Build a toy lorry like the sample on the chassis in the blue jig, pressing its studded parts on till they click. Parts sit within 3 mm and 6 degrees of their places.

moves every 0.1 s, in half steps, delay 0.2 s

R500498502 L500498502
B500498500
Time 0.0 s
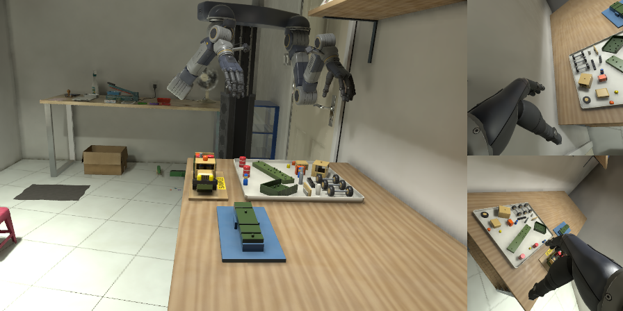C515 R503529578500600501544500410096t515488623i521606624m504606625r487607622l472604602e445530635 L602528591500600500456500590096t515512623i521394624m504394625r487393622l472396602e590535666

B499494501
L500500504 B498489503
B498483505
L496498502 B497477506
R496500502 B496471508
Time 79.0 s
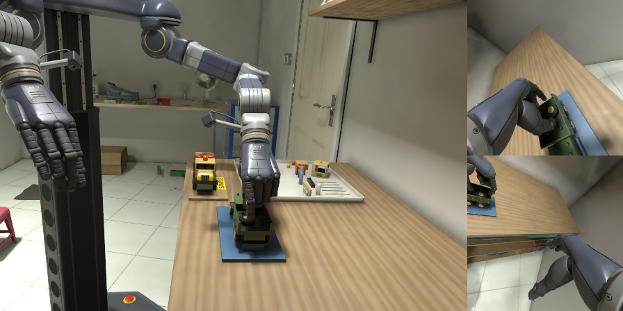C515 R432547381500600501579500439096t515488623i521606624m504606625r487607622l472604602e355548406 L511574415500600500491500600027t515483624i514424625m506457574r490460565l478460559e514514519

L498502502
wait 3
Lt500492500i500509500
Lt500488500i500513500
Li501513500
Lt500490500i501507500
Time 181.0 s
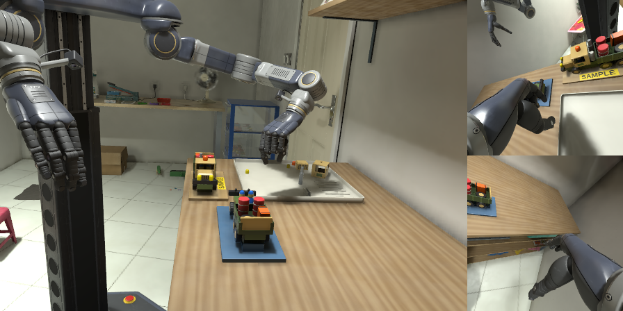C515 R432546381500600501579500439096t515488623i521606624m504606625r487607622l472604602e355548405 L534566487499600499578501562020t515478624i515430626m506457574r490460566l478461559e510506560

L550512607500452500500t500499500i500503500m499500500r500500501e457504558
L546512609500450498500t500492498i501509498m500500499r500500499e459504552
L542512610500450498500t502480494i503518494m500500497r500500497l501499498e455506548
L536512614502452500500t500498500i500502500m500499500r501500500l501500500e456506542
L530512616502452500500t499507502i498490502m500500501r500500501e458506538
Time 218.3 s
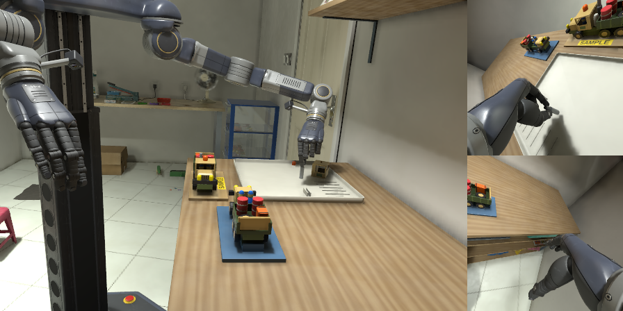C515 R432546381500600501579501439096t515488623i521606624m504606625r487607622l472604602e355548405 L561575518500600500539500592000t515463624i516442625m507456569r490460561l479461555e506508568

L464470392500448500500e493482516
L460474390498446500500m500500497e502472506
L456476394498446500500e510458497
L453478401498450500500m500499498r500499499l500499499e523436479
L455480410498452500500e530418462
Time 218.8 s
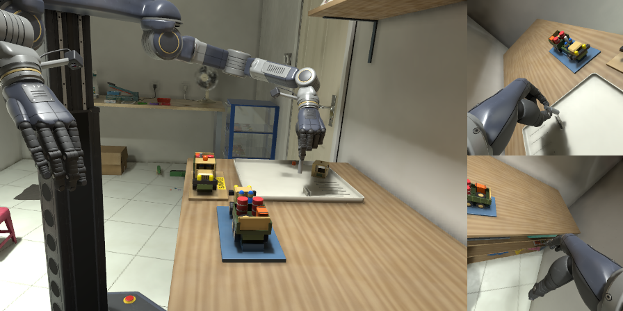C515 R432546381500600501579501439096t515488623i521606624m504606625r487607622l472604602e355548405 L554564492500600501497499600000t515463624i516442625m507456565r490460557l479460552e503501573

L456482420500456500500e533414446
L456482426498460500500r499498499l500499499e529436439
L454484427498462500500e525476445
L448482425500458500500e527528445
L448478421498454500500e530538427
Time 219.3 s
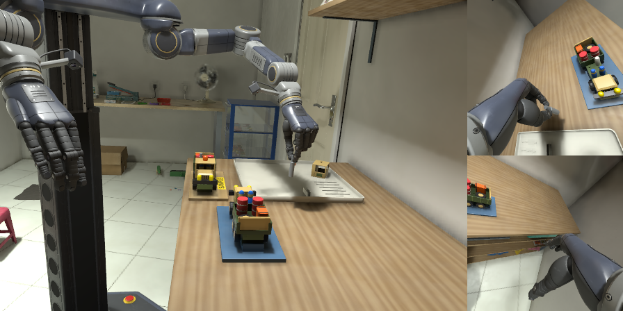C515 R432546381500600501579501439096t515488623i521606624m504606625r487607622l472604602e355548406 L542559468500600501456499590000t515463624i516442625m507455563r490458556l478459551e511482563

L442476417498448500500
L430478412500446500500
L426484414500448500500e517506361
L432492424498452498500e503506364
L454510452498466498500e495512402
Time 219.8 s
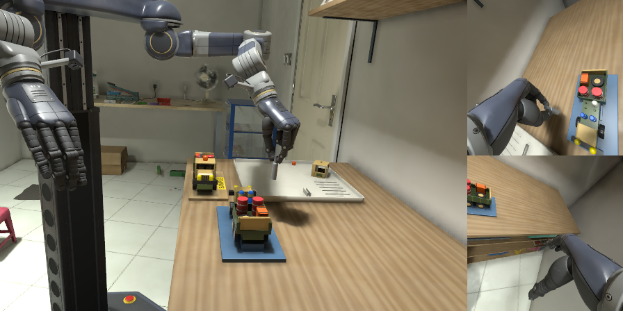C515 R432546381500600500579500439096t515488623i521606624m504606625r487607622l472604602e355548405 L526554445500600500422499563000t515463624i516442625m507455563r490457556l478458550e519487539

L477526477500482500500
L492522496
hold
hold
hold
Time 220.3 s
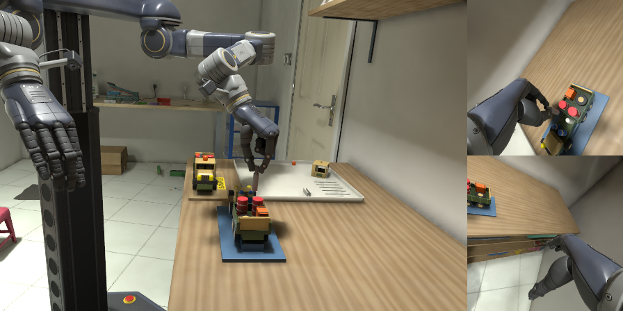C515 R432546381500600501579500439096t515488623i521606624m504606625r487607622l472604602e355548406 L516556433500600500409500541000t515463624i516442625m507455563r490457556l478458550e519490517

L496510504498500498500
L496522506496500494500
L496526506
L498524504
L500524502
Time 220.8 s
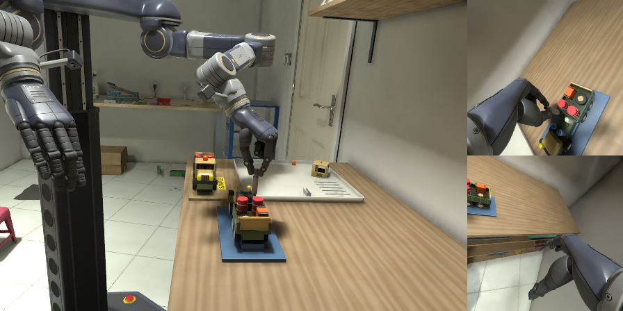C515 R432546381500600501579500439096t515488623i521606624m504606625r487607622l472604602e355548406 L516559433502600499409503541000t515463624i516442625m507455563r490457556l478458550e519492517

L500524502
L498524502e498508494
L498524502
L500522502
L500520502
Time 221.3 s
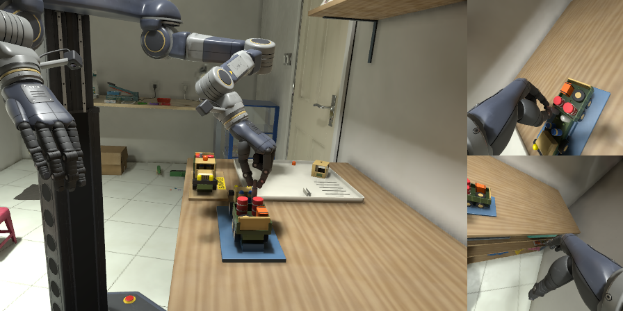C515 R432546381500600501579500439096t515488623i521606624m504606625r487607622l472604602e355548406 L516566434503600499409503541000t515463624i516442625m507455563r490457556l478458550e518495516

L500512502
hold
hold
L500500504t501494498i501507498
Lt501500500i500501500
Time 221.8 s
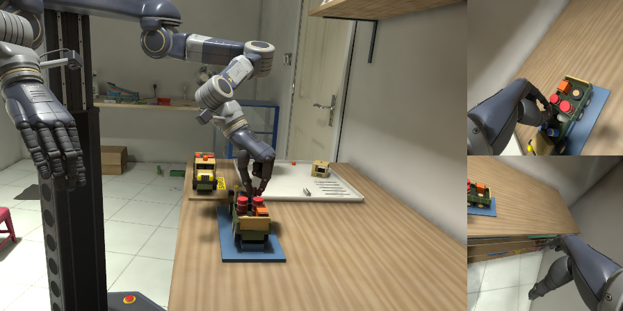C515 R432546381500600501579500439096t515488623i521606624m504606625r487607622l472604602e355548406 L516570434503600498409503541000t515463624i516442625m507455563r490457556l478458550e518498516

L500498502t500502500i500499500
L498496502t500503500i500497500
L498484502t500503500i500496500
L500472502
L502472502502500504500t500502500i499499500m500500502r500501502l500501501
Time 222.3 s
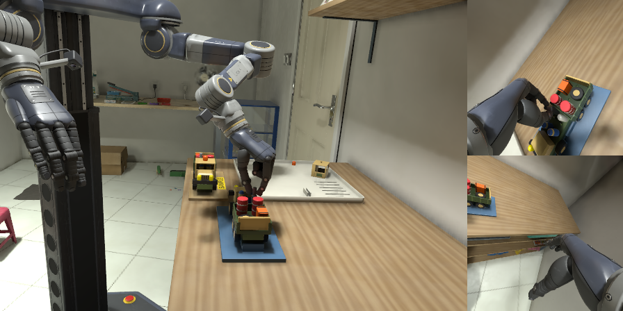C515 R432546381500600501579501439096t515488623i521606624m504606625r487607622l472604602e355548406 L516570434503600499409503541002t515466625i516441626m507455563r490457556l478458550e518498516

L502480502502500506500m500501506r500502506l501502505e502482502
L502488500502500504500m500501504r500501505l500502504e500486496
Lm499501507r500501503l501502506e500496498
Lr500500502
Lm500500505r500500502l501501504
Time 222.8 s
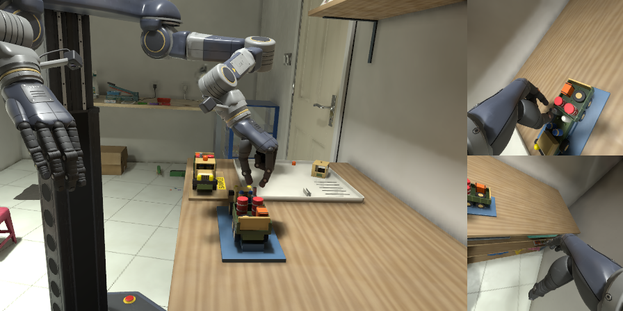C515 R432546381500600501579500439096t515488623i521606624m504606625r487607622l472604602e355548406 L516564434500600500409500541006t515468624i515438626m507456567r490459560l478460554e518494517

Lm500500502r500500502
Lm500500502r500500502
Lr500500502
L500498504r500500502
hold
hold
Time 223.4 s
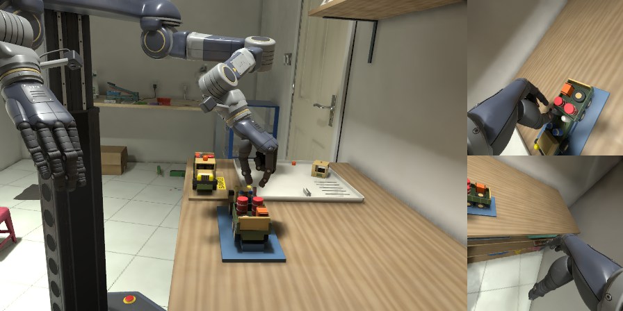C515 R432546381500600501579500439096t515488623i521606624m504606625r487607622l472604602e355548406 L516564434500600500409500541005t515468624i515438626m506456574r490459564l479461559e518494517

Lr500501501
L498500502
Lt500495500i501506500
hold
Lt500495500i501506500
Lt500495500i500506500
Lt500495500i500506500
Lt500495500
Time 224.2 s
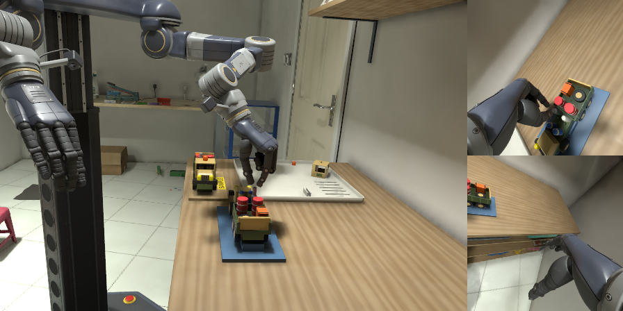C515 R432546381500600501579500439096t515488623i521606624m504606625r487607622l472604602e355548406 L516564434500600500409500541000t515464625i516444626m506456574r490460566l479461559e518494517

L500500502t501497499i501505499
L500506500t501494498i501506498m500500499r500499498l500499499
L498512500m500500497r500500497l500499498
L498518502r500500497l501500498
L498520502m500500497r500500497l501500497
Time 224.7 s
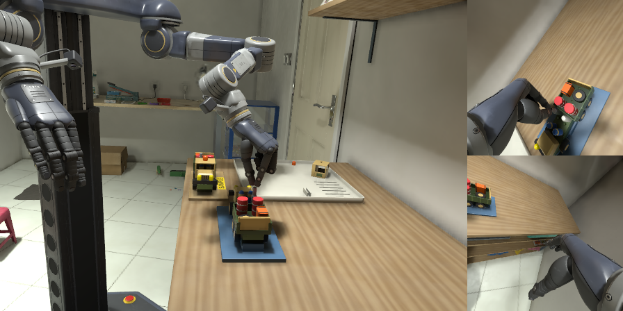C515 R432546381500600501579500439096t515488623i521606624m504606625r487607622l472604602e355548406 L516565434500600500409500541000t515460625i517449626m506456574r490460566l479461559e518494517

L498526504500500500500t501491497i502509497m500500497l500499498
L500532506t501486495i502514495m500500497r500500497l500500498
L500534504m500500497r500500497l500499498
L498536504m500500497l501499498
Lm500500497r500499497l501499498
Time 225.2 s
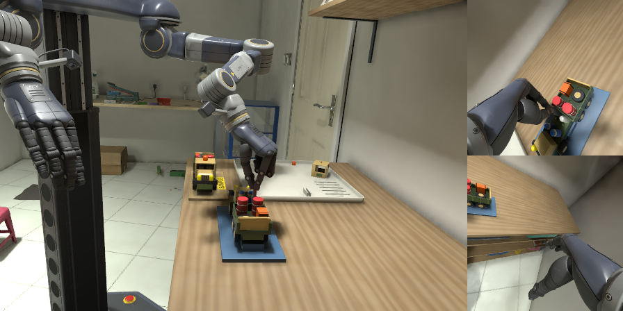C515 R431546382500600500579500439096t515488623i521606624m504606625r487607622l472604602e355548406 L516567433501600499409502541000t514460624i517450625m506456569r490460561l479460555e518496517

L498528504
L498518504m500499497r500499498l500500498
L498504504e500496498
L498490504e502486502
L498484504r500499499l500499499
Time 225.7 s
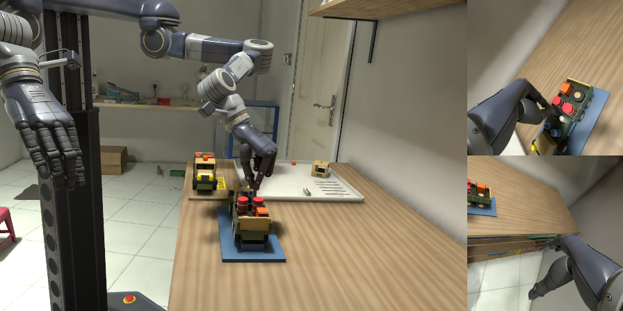C515 R432546381500600501579500439096t515488623i521606624m504606625r487607622l472604602e355548406 L516567433501600499409501541000t514459624i517450625m506456565r490459558l479459552e518497517

Li502512495
Lr500499499
Li502513495r499499499
hold
L504488504500498500500t502491497i502509497r500499500l500500501
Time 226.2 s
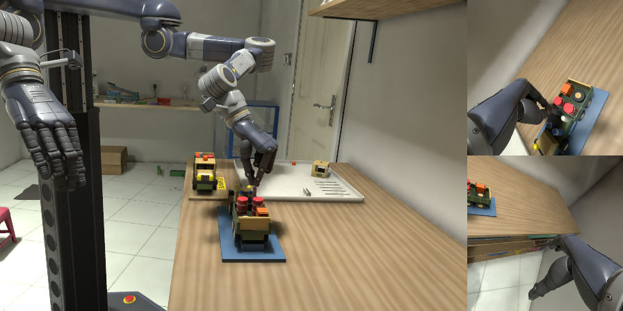C515 R432546381500600501579500439096t515488623i521606624m504606625r487607622l472604602e355548406 L516565434500600500409500541000t514459624i517450625m506455563r490458556l478458551e518494517

L509466511500496500500t501508501i499490502m500501505r500500503l501502502
L528460530500486500500t501528501i498470502m500500506r500502508l501503505e505476524
L557474555500472500500t500534500i498464501m500502508r500501506l501502507e506480542
L580492576500462500500t500527499i499471498m500500507r500501503l500501506e505494558
L586506585500460500500m500500502r500500502e503502564
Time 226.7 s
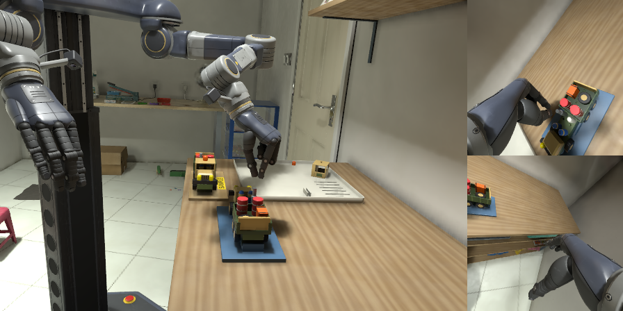C515 R432546381500600501579501439096t515488623i521606624m504606625r487607622l472604602e355548406 L519559436500600500407500536003t515467625i516441627m506456567r490458559l479460553e519491520

L583512588500458500500m500499503r500500502e499508558
L579514592500458500500r500500502e497506558
L575514596500460500500m500500502r500500502e495502556
L573512598500460498500e493502552
Re500496500 L571510600500458498500r500501501e491506550
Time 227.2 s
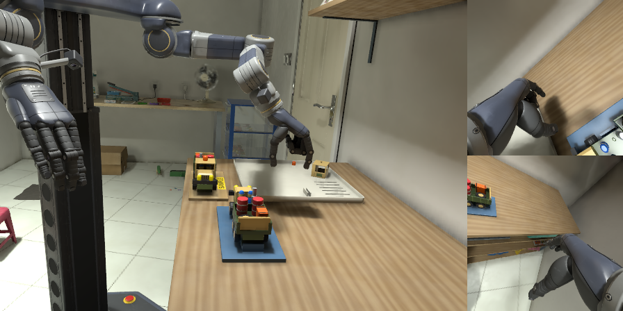C515 R432546381500600501579501439096t515488623i521606624m504606625r487607622l472604602e355548406 L541560459500600500400500499045t515494624i515412625m506456574r490459564l478461559e519491536

L565510604500458500500e490506546
L561512605500460500500e488510543
L556512607502462500500e486510545
L552510609500462500500e486508539
L546512611500460500500e484504541
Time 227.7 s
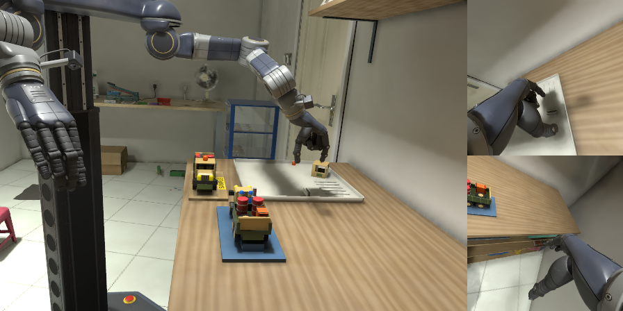C515 R432546381500600501579500439096t515488623i521606624m504606625r487607622l472604602e355548405 L560564487500600499408500461045t515494624i515412625m506456574r490460566l478461559e516493551

L542512612500460500500e484504537
L540510614502460498500e486508529
L536510614502462498500e484510529
L530510616500462500500e487510525
L526514614500462500500e487514521
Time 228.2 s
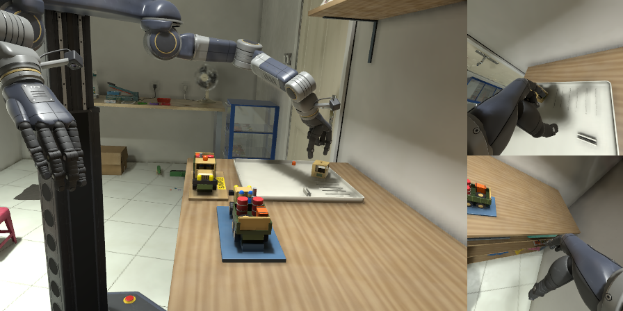C515 R432546381500600501579500439096t515488623i521606624m504606625r487607622l472604602e355548405 L573567518500600500429500430045t515494624i515412625m506456574r490460566l478461559e511494562

L522520607500464500500e489516515
L516526581500474500500e494514508
L506534544502486500500
L501528516502494498500
L500512504
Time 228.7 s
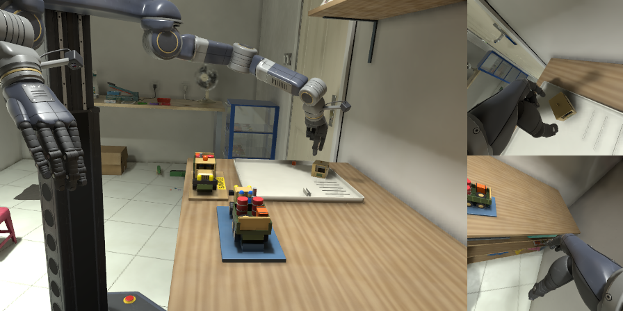C515 R432546382500600501579500439096t515488623i521606624m504606625r487607622l472604602e355548405 L580573546500600499455499411045t515494624i515412625m506456574r490460566l478461559e508498568

L498502500
hold
hold
hold
hold
L496496496
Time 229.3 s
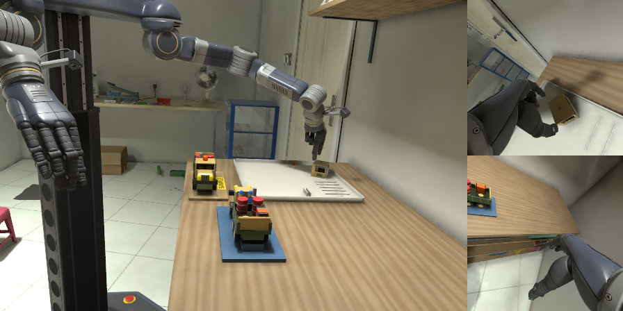C515 R432546381500600501579500439096t515488623i521606624m504606625r487607622l472604602e355548405 L581577549500600500457500409045t515494624i515412625m506456574r490460566l478461559e508500567

hold
hold
hold
L498518500
L498536500500502502500
L498540500
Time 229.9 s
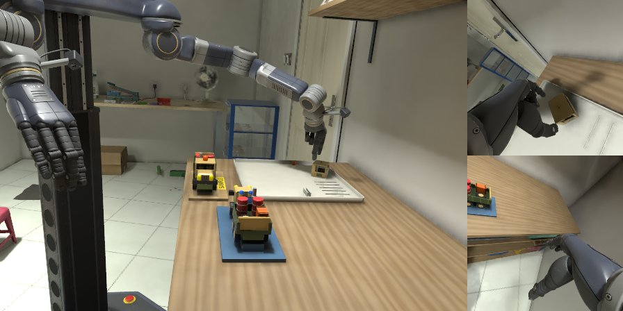C515 R432546381500600501579500439096t515488623i521606624m504606625r487607622l472604602e355548405 L581576548500600500457500409045t515494624i515412625m506456574r490460566l478461559e508500567

L498534502
L498518502
L496504500
hold
hold
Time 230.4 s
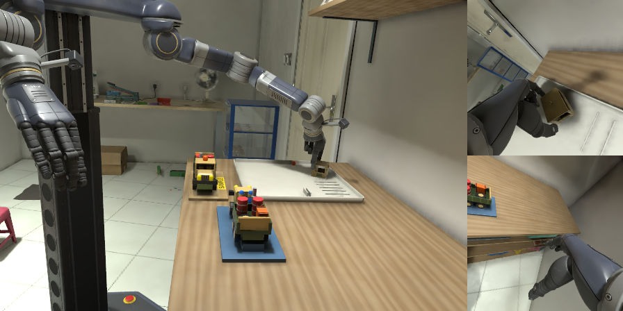C515 R432546381500600501579501439096t515488623i521606624m504606625r487607622l472604602e355548405 L581585548499600500457500410045t515494624i515412625m506456574r490460566l478461559e508505565

Lt500496500i500504500
Lt500495500i500505500
Lt500495500i500505500
Lt500495500i500505500
Lt500496500i500505500
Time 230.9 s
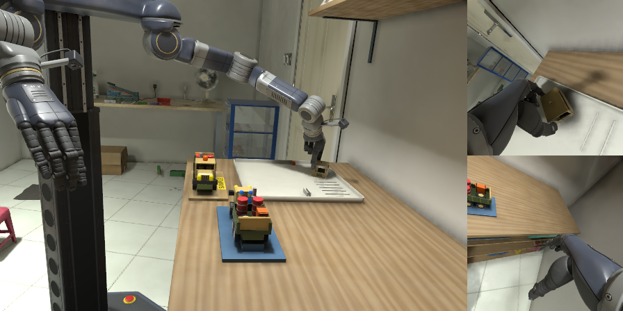C515 R432546381500600501579500439096t515488623i521606624m504606625r487607622l472604602e355548405 L580585548499600500457500410039t515491624i515416625m506456574r490460566l478461559e508505565

Lt500494500i500506500
Lt501482498i501518498m500500497r500500498l500499498
Lt502470495i503529494r500500497l501500497
L498494500t503468494i504531493m500500497l501499497
L496474494500506500500t503467493i504533492m500500497r500500497l501499498
L493452484500514500500m500500497r500500497l501499498e497466516
L486450461500536500500m500500497l500500498e493460524
L481460435500558500500m500500497r500500497l500500498e489468525
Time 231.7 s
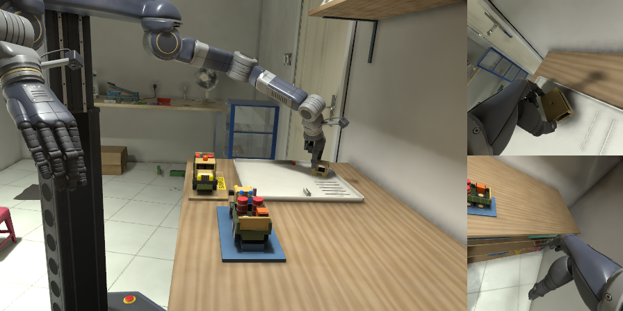C515 R432546381500600501579501439096t515488623i521606624m504606625r487607622l472604602e355548405 L580583547499600500455500411035t515488624i516419625m506456571r490460563l479460556e508504566

L478472423500568500500e489476521
L476480421500572500500m500500497r500499497l500499498e489480519
L476482421498572500500e491482516
L476482421498572500500m500500497l500499498e493482512
L472482422498572500500m500499498r500499498e491480514
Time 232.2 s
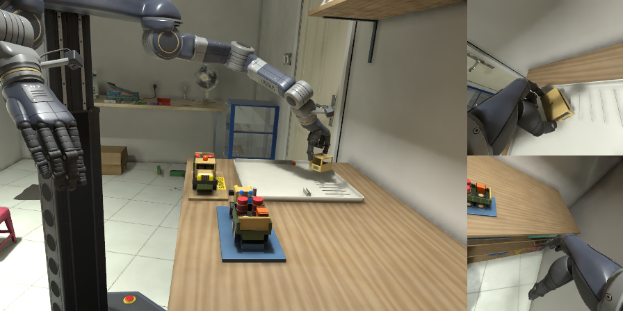C515 R432546381500600501579501439096t515488623i521606624m504606625r487607622l472604602e355548405 L576574531499600501417500445035t515488624i515419625m506456566r490460559l479460553e505496572

L468482424498572500500e493482510
L466482426498572500500e498482504
L464482426500572498500m500500499r499498499e498480498
L464482426500572498500e507474490
L462484426498572500500
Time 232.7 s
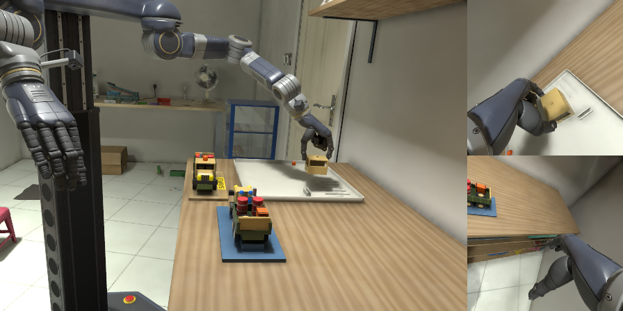C515 R432546381500600501579501439096t515488623i521606624m504606625r487607622l472604602e355548405 L569569509499600500401499511035t515488624i515419625m506455563r490458556l478459551e503490575

L462482428498572502500
L460482432500572500500
L458482432500572500500
L453484433500572500500
L453482433498574500500
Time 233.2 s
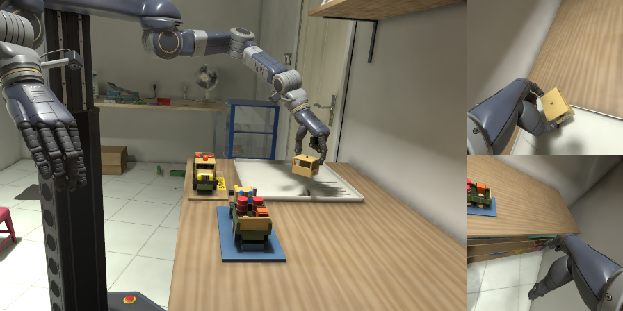C515 R432546381500600501579501439096t515488623i521606624m504606625r487607622l472604602e355548406 L559565489500600500430500571035t515488624i515419625m506455562r490457556l478459551e505485572

L453482435500574500500
L449482437500574500500e525538451
L447482439500572500500e527524443
L447484441500572500500e527516435
L447484443500572500500e528514423
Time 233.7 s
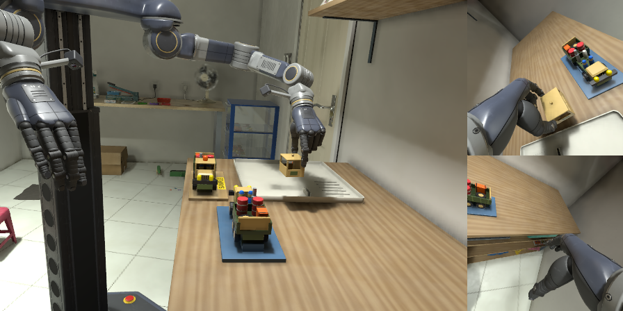C515 R432546381500600501579500439096t515488623i521606624m504606625r487607622l472604602e355548406 L546560471500600500491500600035t515488624i515419625m506455562r490457556l478459551e510496564

L445482443500572500500e524510419
L445482445500572500500e523502409
L445482447500572500500e517498407
L442482451498572500500e513494401
L440484453500572500500e505490398
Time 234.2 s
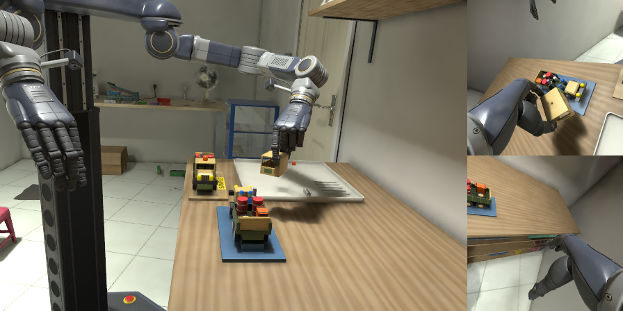C515 R432546381500600501579500439096t515488623i521606624m504606625r487607622l472604602e355548405 L532556454500600500556500583035t515488624i515419625m506455562r490457556l478459551e517499543

L442484455500572500500e498490394
L444488455500568500500e489490395
L448496461500562500500e483494405
L465516474500542500500e484504429
L483532489500522500500
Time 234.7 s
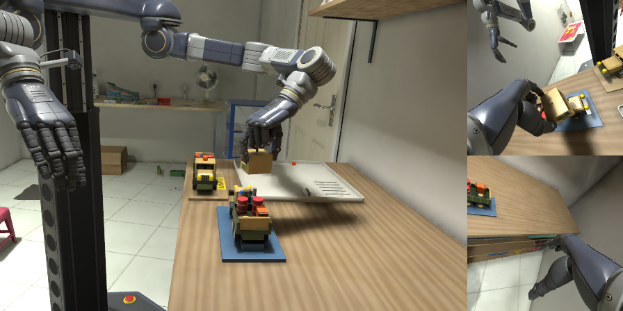C515 R432546381500600501579500439096t515488623i521606624m504606625r487607622l472604602e355548405 L517552441500600500596500529035t515488624i515419625m506455562r490457556l478459551e518497516

L494526500
hold
hold
hold
hold
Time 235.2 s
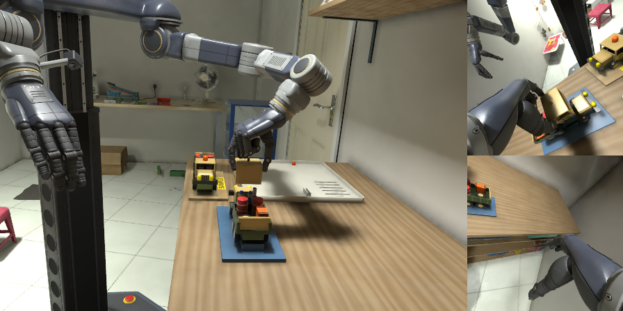C515 R432546381500600501579500439096t515488623i521606624m504606625r487607622l472604602e355548405 L512557437500600500600500508035t515488624i515419625m506455562r490457556l478459551e516499507

hold
hold
L500498504
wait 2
L498500504
hold
L500508502t501467492
L500522500502502498500
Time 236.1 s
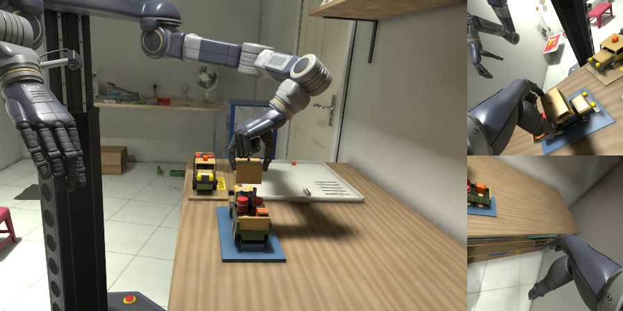C515 R432546381500600501579500439096t515488623i521606624m504606625r487607622l472604602e355548405 L512557437500600500600500508035t515488624i515419625m506455562r490457556l478459551e516499507

L500534500
L498536502
L500536502
L500534502
L498524502
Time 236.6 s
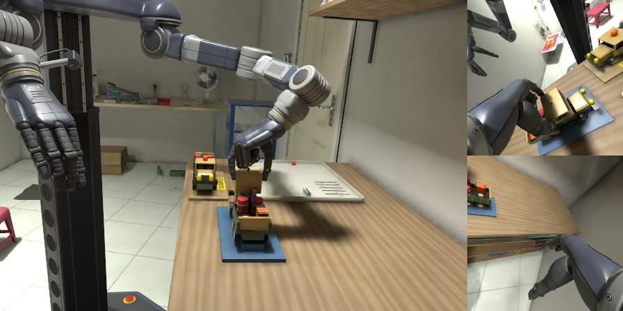C515 R432546381500600501579501439096t515488623i521606624m504606625r487607622l472604602e355548405 L512564437500600501600500508035t514487624i515419625m506455562r490457556l478459551e515502505

hold
hold
hold
Lt504467492
L500500504
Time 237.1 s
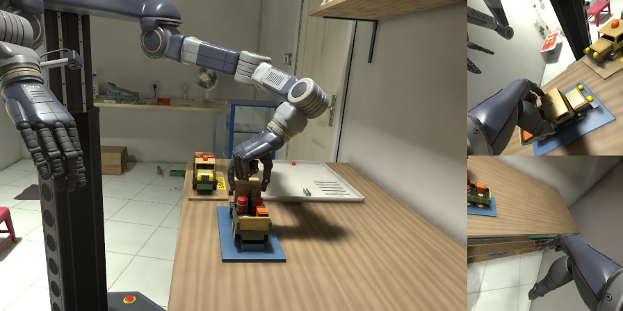C515 R432546381500600501579500439096t515488623i521606624m504606625r487607622l472604602e355548405 L512569437500600501600500508035t514487624i515419625m506455562r490457556l478459551e514505505

L500510504
L498518504e498500492
L498520504e496504494
L500516502
L498510504
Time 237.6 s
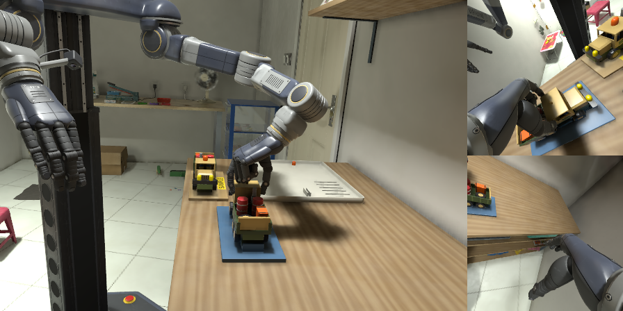C515 R432546381500600501579500439096t515488623i521606624m504606625r487607622l472604602e355548405 L512572437500600501600499508035t515487624i515419625m506455562r490457556l478459551e514505504

hold
hold
L500502502
hold
hold
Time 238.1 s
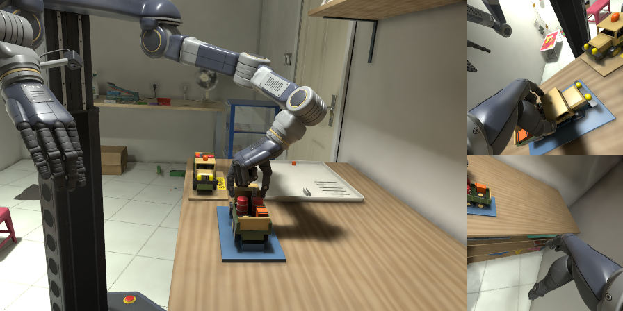C515 R432546381500600501579500439096t515488623i521606624m504606625r487607622l472604602e355548406 L512573437500600501600499508035t515487624i515419625m506455562r490457556l478459551e513506504

L500500504t501475496i502525496
Lt501491499i501509499
L500500502t500501500i500499500
Lt500502500i500498500
Lt500503500i500497500
L498496504t500504500i500497500
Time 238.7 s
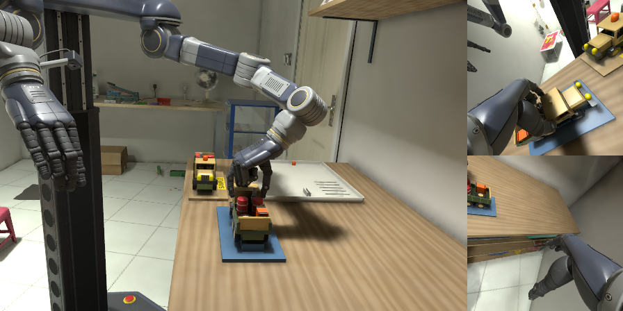C515 R432546381500600501579500439096t515488623i521606624m504606625r487607622l472604602e355548406 L512573437500600501600500508037t515488624i515418625m506455562r490457556l478459551e513506504

L498482504t500507500i500494500m500501505r500502504l500500503
L500468502t500505500i500497500m500501506l500501503
L500464506t500502500m500499507r500502507l501502506
L497466514t500499500m500500506r500500504
L497478522m500500505r500500504l500500503
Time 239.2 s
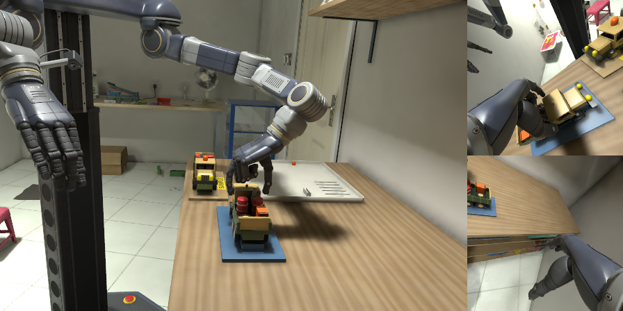C515 R432546381500600501579501439096t515488623i521606624m504606625r487607622l472604602e355548406 L512570437501600501600499508046t515495624i515411625m506456566r490458559l478459553e514505505

L495492526498498500500m500501504l500500502e511492529
L497498520r500500502e507496522
Lr500500502
Ll501500501
Lr500501501
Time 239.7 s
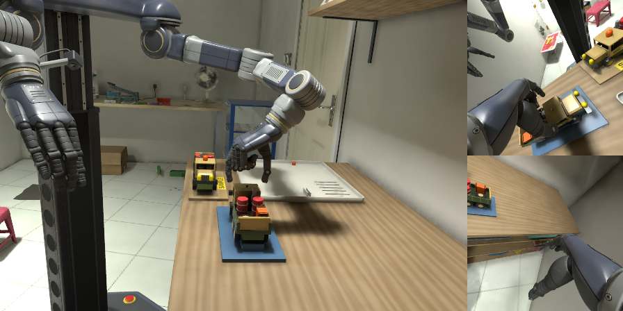C515 R432546381500600501579500439096t515488623i521606624m504606625r487607622l472604602e355548405 L512565442501600500600499508045t515495624i515412625m506456574r490459564l478461558e516503512

L498500502t500496500i500504500r500501501
Lt500488500i500512500
Li500512500
Lt500489500i500512500
Lt500491500i500512500
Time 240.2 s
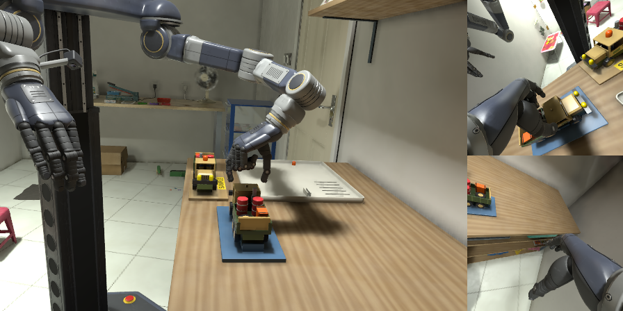C515 R432546381500600501579500439096t515488623i521606624m504606625r487607622l472604602e355548405 L512565442501600500600499508039t515491624i515416625m506457574r490460566l479461559e516503512

Lt500492500i501512500
Lt500491500i501512500
Lt500490500i500506500
Lt500499500i500502500
Lt500492498i501510497m500500499r500500499l500500499
